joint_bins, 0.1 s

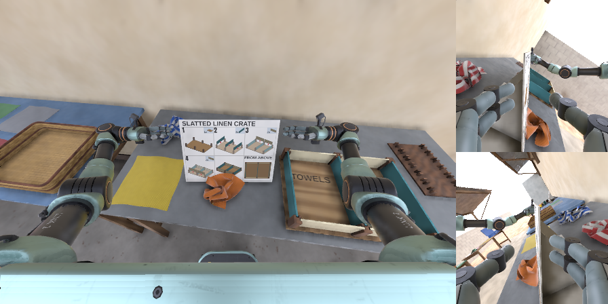R joints 43 26 38 107 -110 24, 579 -258 225, 0 100 0, 87 0 -50, 46, tips 0 -32 145, 12 31 146, -12 31 146. L joints 43 26 38 107 -110 24, 579 260 224, 0 -100 0, -87 0 50, 46, tips 0 32 145, 12 -31 146, -12 -31 146. Torso joints 705. Base. Head 0 52. Camera 127 0 680, 61 0 -79, 0 -100 0

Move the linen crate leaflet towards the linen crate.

128 128 128 128 128 128 93 128 128 128 128 128 128 128 128 128 128 128 129 128 128 129 93 128 128 128 128 128 128 128 128 128 120 128 128 128 128 128
